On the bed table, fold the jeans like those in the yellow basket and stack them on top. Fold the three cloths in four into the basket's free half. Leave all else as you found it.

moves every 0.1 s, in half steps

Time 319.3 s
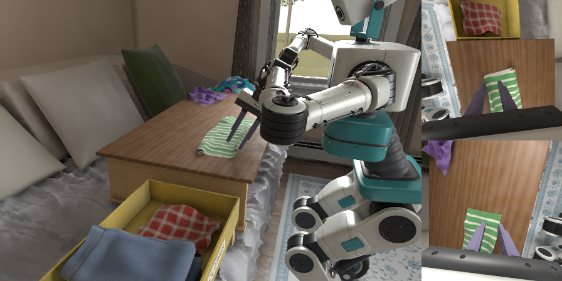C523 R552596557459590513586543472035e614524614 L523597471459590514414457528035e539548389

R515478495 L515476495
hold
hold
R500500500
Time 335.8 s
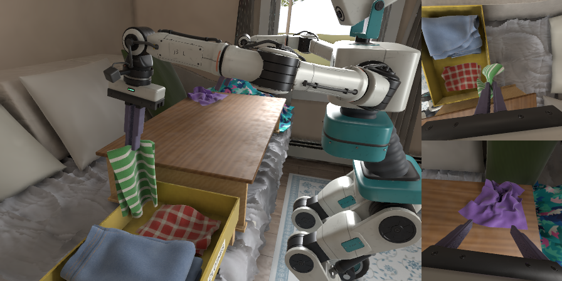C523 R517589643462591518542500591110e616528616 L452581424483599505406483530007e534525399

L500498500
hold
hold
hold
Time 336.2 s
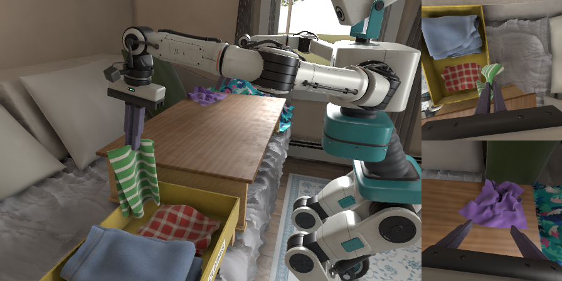C523 R517589643462591518542500591110e616528616 L452581424483598505406483530007e534526399

hold
hold
hold
hold
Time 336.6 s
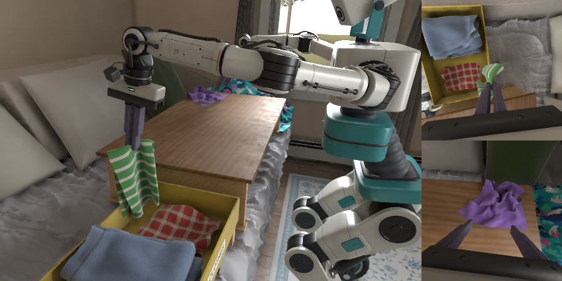C523 R517589643462591518542500591110e616528616 L452581424483598505406483530007e534525399

hold
L513502496
L526504493
L526504491502500498500
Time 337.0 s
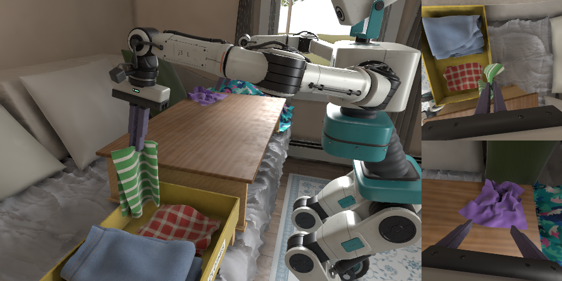C523 R517589643462591518542500591110e616528616 L455581423483598505406482530007e536526395

L520506493
L511516498
L504528499
L502540498502500502500
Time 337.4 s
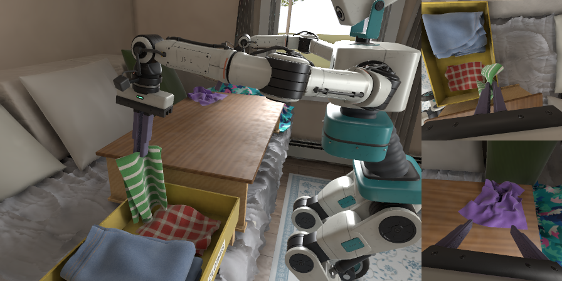C523 R517589643462591518542500591110e616528616 L457586422484599506406483530007e538528392

L502548500
L502552498e504516489
L504552499e506514489
L509550498502500502500e510516481
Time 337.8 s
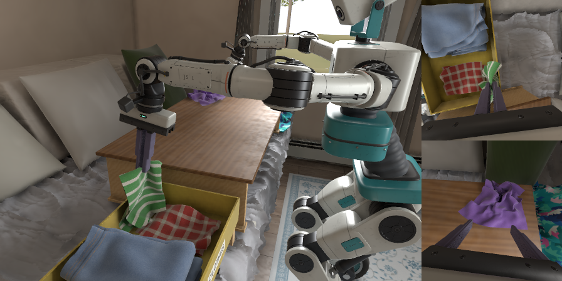C523 R517589643462591518542500591110e616528616 L458597422483598506406482530007e539531389

L513546494501500504500e513518476
L524542492e518516471
L532544490502500502500e523514466
L539544489502500502500
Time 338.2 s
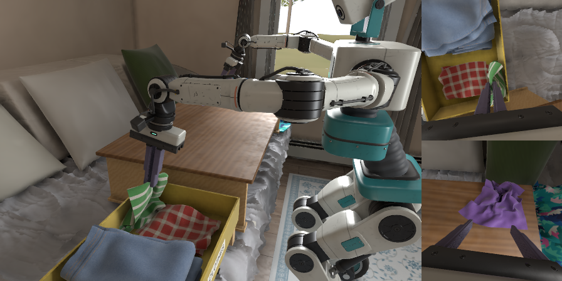C523 R517589643462591518542500591110e616527616 L464607420480598507407479530007e543535382

L543542486502500502500
L546540484
L546538484502500502500
L543536486
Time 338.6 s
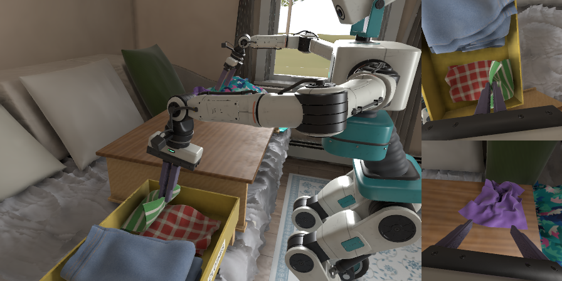C523 R517589643462591518542500591110e616527616 L474616417478597508407477530008e551538374

L541532487
L539530487500500500500
L537528489
L537528489
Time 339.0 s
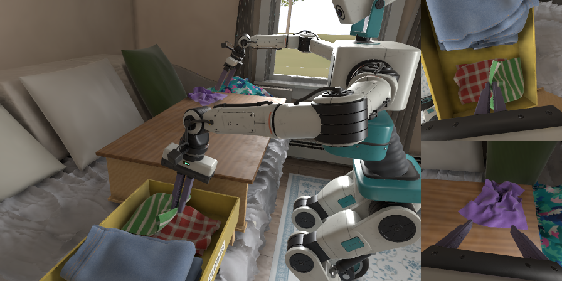C523 R517589643462591518542500591110e616527616 L482623414477597508408476530007e557540368

L537528489
L537524489
L537522489502500502500
L535522488
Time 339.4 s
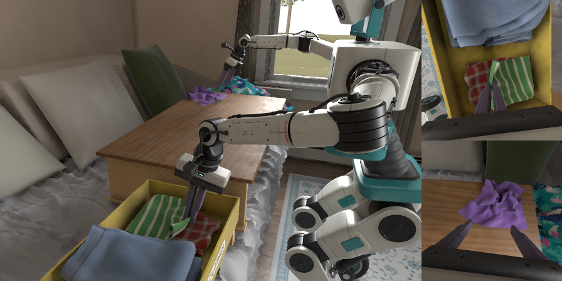C523 R517589643462591518542500591110e616527616 L491628412476597508408475530007e564541364

L535522488
L535520488
L535516488
L537516489
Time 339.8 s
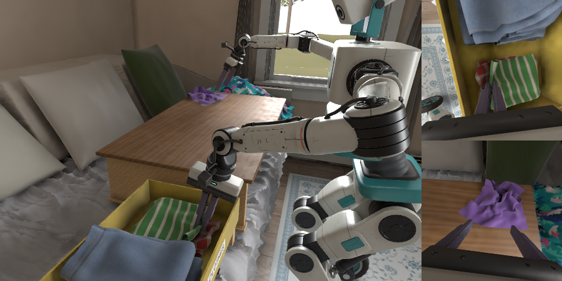C523 R517589643462591518542500591110e616527616 L498632409476597508408475530008e570541361

L535514488
L520506493
L506502499
hold
hold
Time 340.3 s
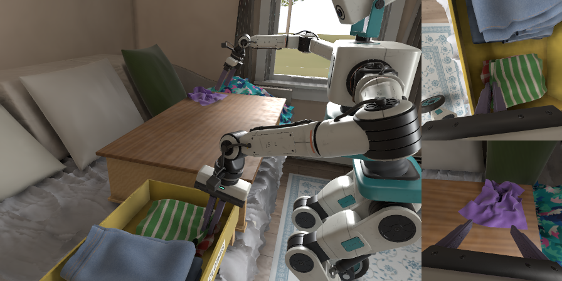C523 R517589643462591518542500591110e616527616 L502634408476597508408475530008e573541359

L503500496500500502500
L505500495499500504510
L505498497
L500498500500500500512
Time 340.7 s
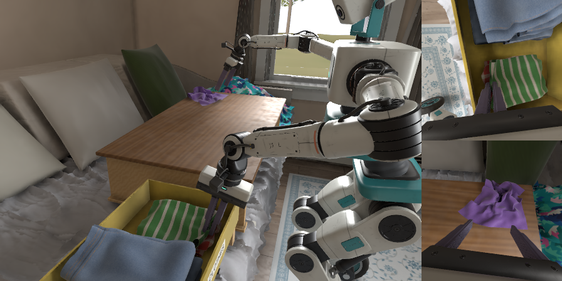C523 R517589643462591518542500591110e616527616 L503634407475596508408474530013e575541358

L496498501
L493496503500502500510
L489494504
L487494506
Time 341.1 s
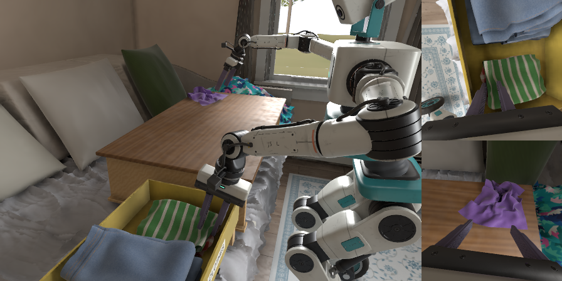C523 R517589643462591518542500591110e616527616 L501633408475596508408474531029e574541359

hold
L498500500
hold
hold
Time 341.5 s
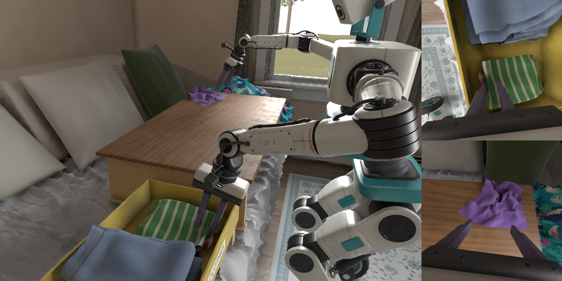C523 R517589643462591518542500591110e616527616 L500632408475596508408474531029e573541359

L506484499498498498500
L513468496499498496503
L511458496499500496500
L508456500499500496504
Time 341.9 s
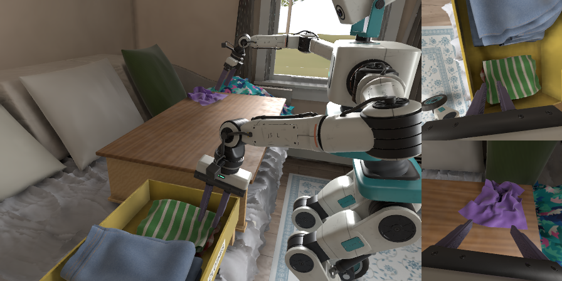C523 R517589643462591518542500591110e616527616 L502625408477597507408476530034e575541358

L504450503497500493500
L497446504498500489500
L493442507496500487500
L492436509496500489504
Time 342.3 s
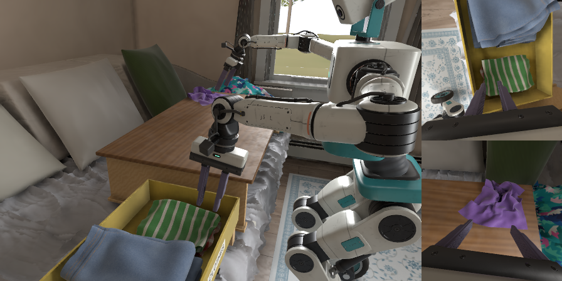C523 R517589643462591518542500591110e616527616 L502613409485599505406484530038e572540360

L490430510496500489500
L485426514496500489500
Re500500498 L479422516496500489500e452478528
L479426516496500489500
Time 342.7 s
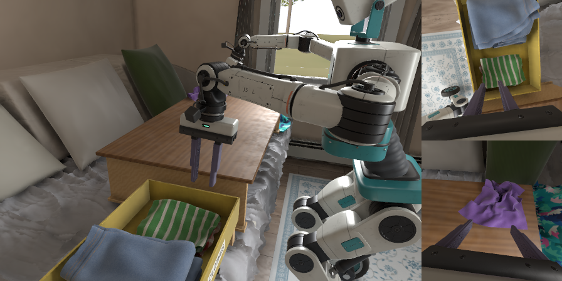C523 R517589643462591518542499591110e616527616 L498596412493600502405492531037e564537364

L486450510
L495486503498500498503
L500500500
hold
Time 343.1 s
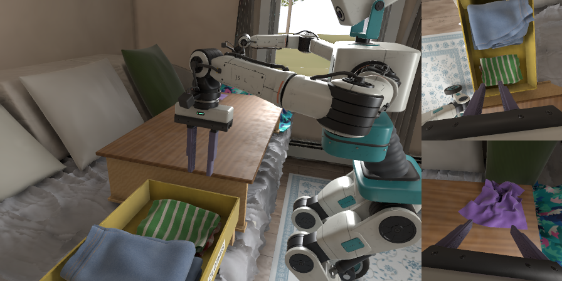C523 R517589643462591518542500591110e616527616 L497592413495600501405495531037e560535367

hold
hold
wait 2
R491516504
R482532509
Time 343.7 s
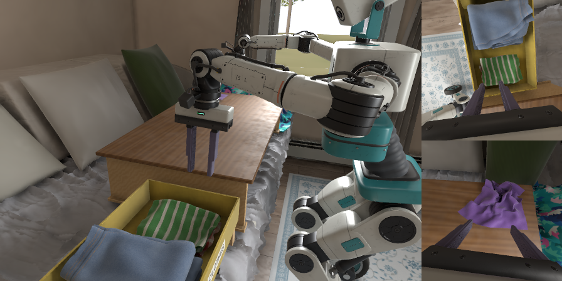C523 R516590643462591518542500591110e615528616 L497592413495600501405495531040e560535367

R478538508
R478536508
R478536510
R480538510
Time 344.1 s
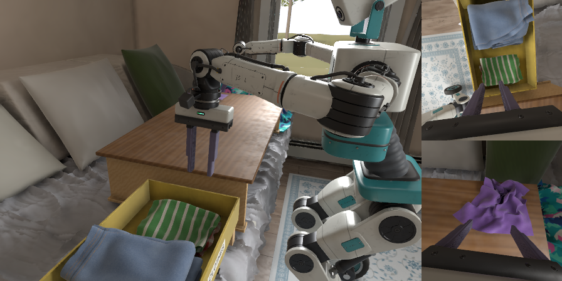C523 R511599645462591518542500591110e609532613 L497592413495600501405495531040e560535367

R480538510
R480534508
R489520506500502500500
hold
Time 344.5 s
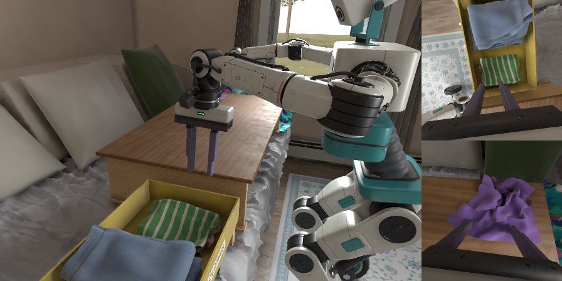C523 R507606647462591518543500590110e604536611 L497592413495600501405495531040e560535367

hold
hold
hold
R500502500
R500504500
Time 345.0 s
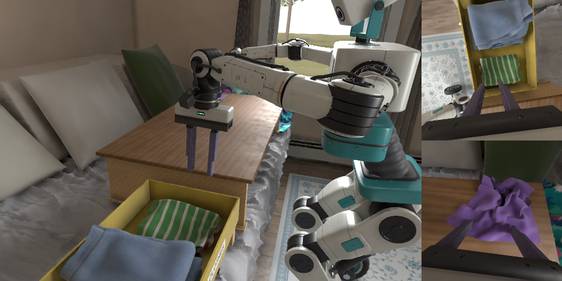C523 R507606647462591518543500590110e604536611 L497592413495600501405495531040e560535367

R500508500
R500508500
R500510500
R504510499498498500500
R521510494497496495500
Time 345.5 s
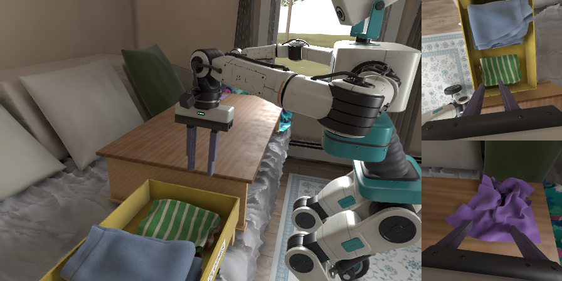C523 R508606647461590518542500591110e604536611 L497592413495600501405495531040e560535367

R543512490496494491500
R554512486494494489500
R554512482494498487500
R553512477494502487500
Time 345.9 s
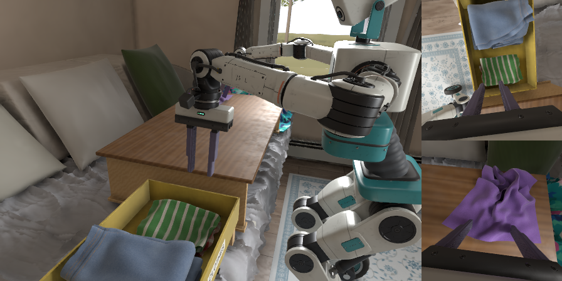C523 R517606644466593515539500592110e611535615 L497592413495600501405495531040e560535367

R553512475492502486500
R552512473492504486500
R549512468494506489500
R545512466492508488500
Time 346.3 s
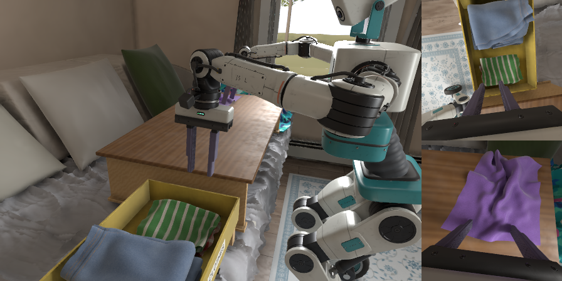C523 R527607638474596512542500591110e618533617 L497592413495600501405495531040e560535367

R543512463492510486500
R542512461492512486500
R540510459492512488500
R537510456492514488500
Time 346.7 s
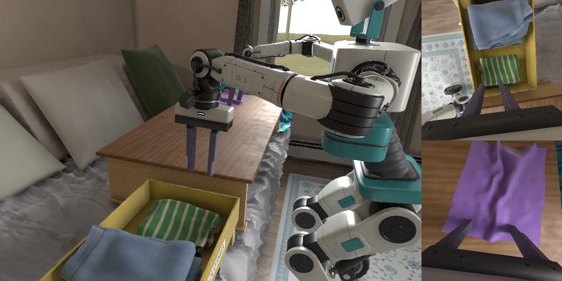C523 R535607630482598510549500587110e621532618 L497592413495600501405495531040e560535367

R533510453492514488500
R530510451490514488500
R526510450490516488500
R520508449492516490500
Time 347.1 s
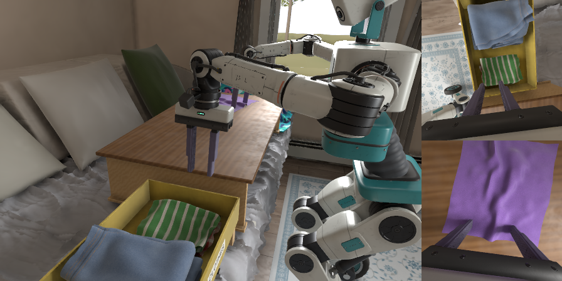C523 R541607620491599507559500581110e621531618 L497592413495600501405495531040e560535367

R516508448492518490500
R512508445490518490500
R511508443490518490500
R507508442491520492500
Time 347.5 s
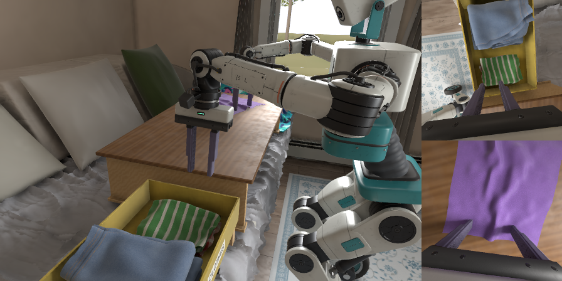C523 R543607608498600502569500572110e618531617 L497592413495600501405495531040e560535367

R504508444494520497500
R500508445496520499500
R498508445498520500500
R496508444498520500500
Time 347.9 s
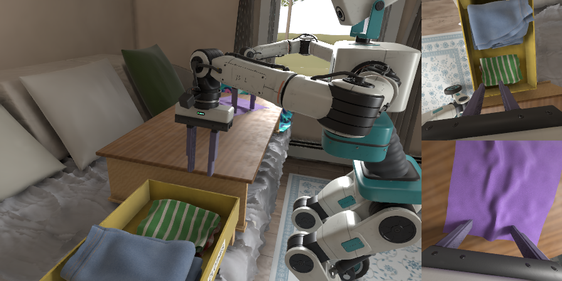C523 R543608597500600501579500561110e615530616 L497592413495600501405495531040e560535367

R496506444498518500500
R494506446498518500500
R491508448498518500500
R491508448498518500500
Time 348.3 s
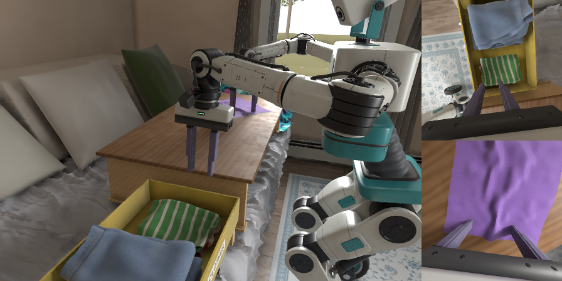C523 R542608586500600501587500549110e610529614 L497592413495600501405495531040e560535367

R492506446498518502500
R488506445500518502500
R486508446500518500500
R486506446498518500500
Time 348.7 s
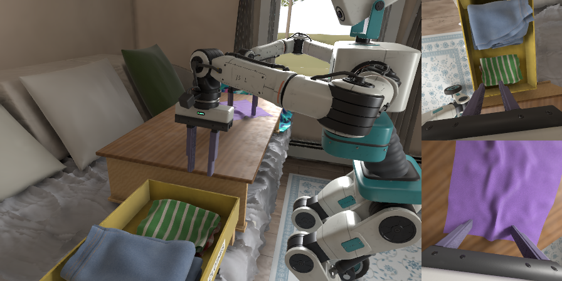C523 R539608574500600501593500537110e604529610 L497592413495600501405495531040e560535367

R487506449498518502500
R485506448500516502500
R483506448500516500500
R481506448498516500500
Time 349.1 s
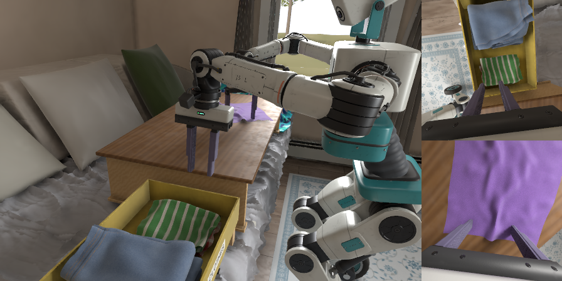C523 R536608563500600501597500525110e597528605 L497592413495600501405495531040e560535367

R483506448498516502500
R483506448500516502500
R481506450500514500500
R481506450500514500500
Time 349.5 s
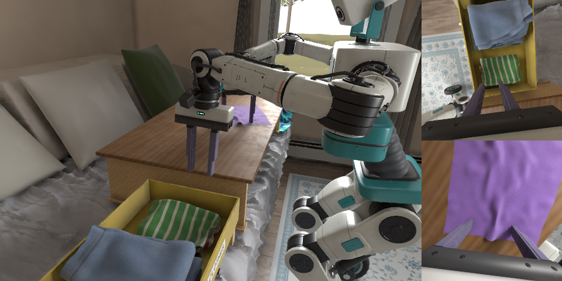C523 R532608552500600501599500514110e589528598 L497592413495600501405495531040e560535367

R483506450500512502500
R481506450498512502500
R479506449498514500500
R479506449500512502500
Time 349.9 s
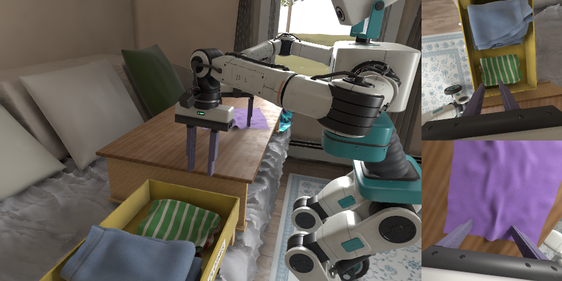C523 R527608541500600500600500504110e582529591 L497592413495600501405495531040e560535367

R481506450500512502500
R479506451500512500500
R476506453500510500500
R477506451500510502500
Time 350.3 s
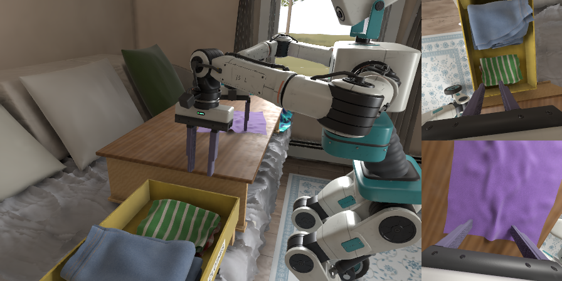C523 R523608531500600500600500495110e577529582 L497592413495600501405495531040e560535367

R479506449500510502500
R477508449500510500500
R477506451500510502500
R477506451500510502500
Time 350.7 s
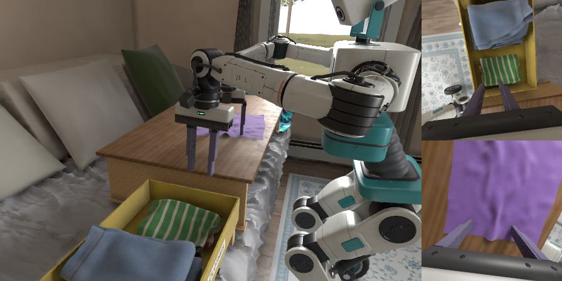C523 R518608520500600500599500488110e572530572 L497592413495600501405495531040e560535367

R476506453500510500500
R476506453500508502500
R478506455500506502500
R485506473
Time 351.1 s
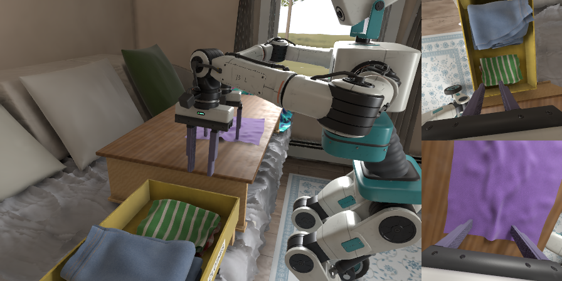C523 R513608510500600500598500482110e568532560 L497592413495600501405495531040e560535367

R494506491500502502500
hold
hold
R502476502500502500495 L496496511
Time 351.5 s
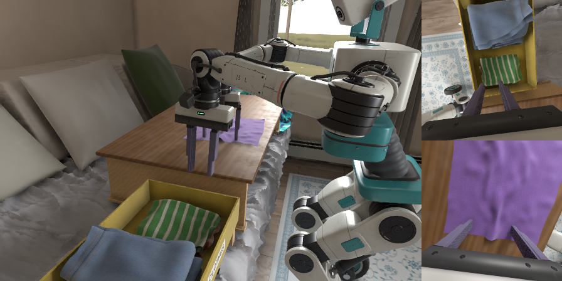C523 R512608509500600500598500481110e568532559 L497592413495600501405495531040e560535367

R503448507500504500490 L496490524500500498500
R502444511 L496488530
R504456511500502500484 L498490532500500498500
R503474515 L500496535500498498500
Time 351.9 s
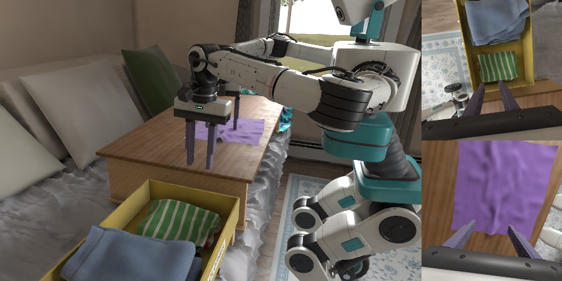C523 R513597511500600500598500479094e569527561 L496590419496600501405496531040e556533370

R505490517500502500495 L501500539500498498500
R507496520 L502500543
R506496521500502500494 L504500545500498500500
R507496526 L503500549500498500500
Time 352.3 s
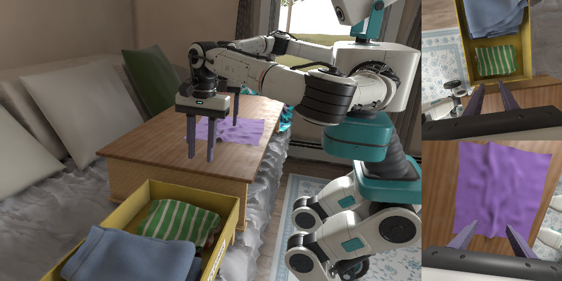C523 R514595515500600500597500478083e570525565 L497589428497600501404497529040e551532374

R509496528500502500495 L505502552500498498500
R508498532 L506502554500498498500
R510498534500502500494 L505500558500498500500
R511498537 L507500560500498500500
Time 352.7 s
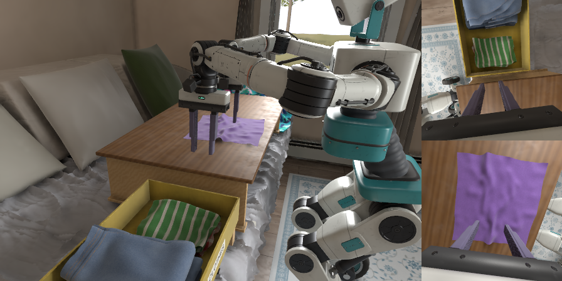C523 R516595522499600500597500476072e573525572 L498590440498600501404498528040e545531381

R511498539500502498495 L509502563e473486538
R510498543 L510502567500498498500
R512498545502502500495 L511502569
R513500549 L513504572500498500500
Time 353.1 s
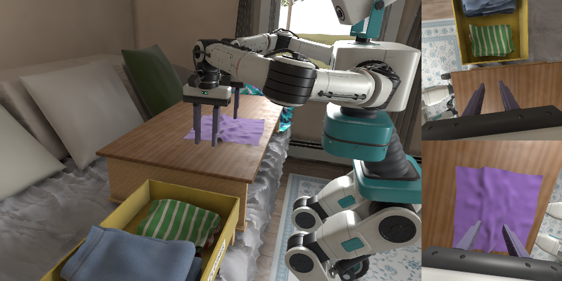C523 R519594531500600500597501475062e576524580 L500590455499600500404499527040e539528390

R515498550500502500494 L512502576500498500500
R516498554 L514504580500498500500
R516500556500502498495 L515506582500498500500e477488559
R516500558 L517506585502498498500
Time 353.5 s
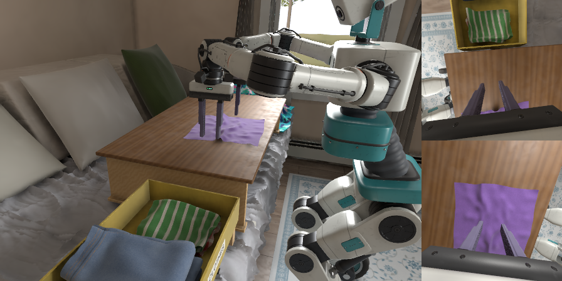C523 R522594543499600500596501474051e582524589 L503591472499600500403499525040e532527403

R517500560500502500494 L518504589502498498500
R518500564 L518506591500498500500
R518500568500502500495e536496537 L519506593500498500500
R519500571 L520506597
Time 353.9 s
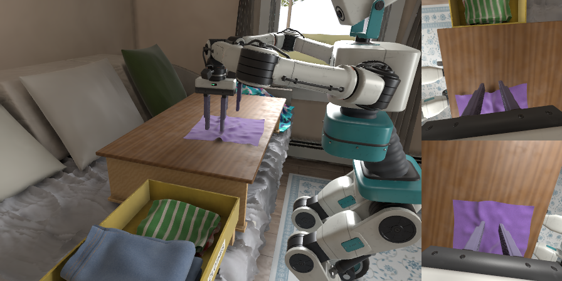C523 R526594557499600500596501472040e590524598 L507592493500600500403500523040e528526421

R518498566 L519508593502498500500
R513500541 L513506559e498498553
Le501492516
hold
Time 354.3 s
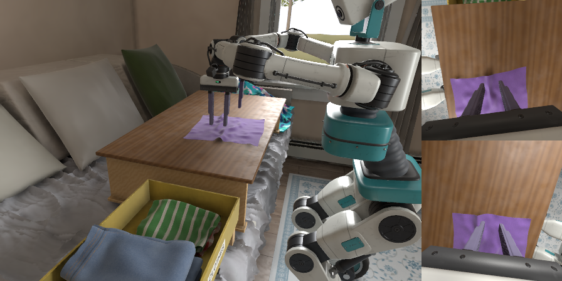C523 R529594567499600500596501472040e595524603 L510593506500600500403500522040e528526433

hold
L500498500500500500500
hold
R498508502 L502508500
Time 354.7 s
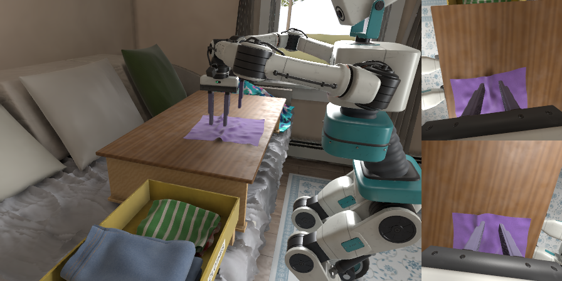C523 R529594566499600500596501472040e595524603 L510593506500600500403500522040e528526432

R496520501500498498500 L504520499
R494528501500496498500 L506530499
R494530499500496500500 L508532500
R496530499500496500500 L508532501
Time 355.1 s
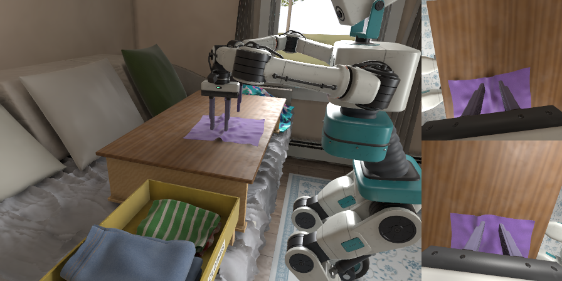C523 R528599567500600500597500474040e593527602 L511599506500600500402500522040e527529432

R496530501500494500500 L508532500
R494530501 L508532500
R496530501500496500500 L506530499
R496524499500496500500 L506524501
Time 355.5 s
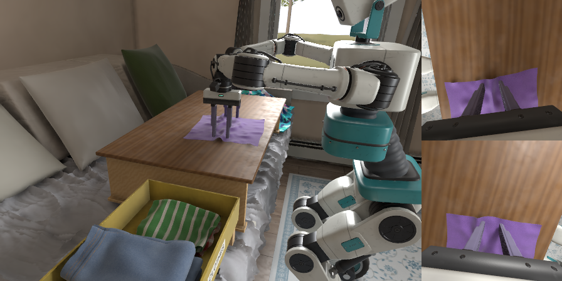C523 R527606567501600500598500478040e592530602 L513606505500600500402500522040e527532432

hold
R500502500 L502502500
hold
hold
